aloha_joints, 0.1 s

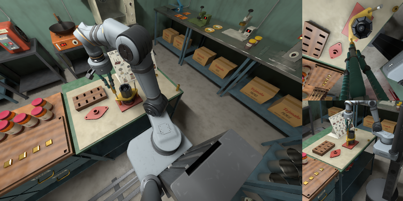R joints 15 -41 10 94 -26 88 15, 506 97 257, 2 0 -100, -26 -96 0, 22. Torso joints 725. Base. Camera -1 129 747, 46 -31 -83, -56 -83 0
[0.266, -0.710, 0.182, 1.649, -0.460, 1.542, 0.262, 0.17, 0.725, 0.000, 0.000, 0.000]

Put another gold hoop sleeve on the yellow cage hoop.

[0.279, -0.728, 0.202, 1.733, -0.409, 1.409, 0.317, 0.11, 0.725, 0.000, 0.000, 0.000]
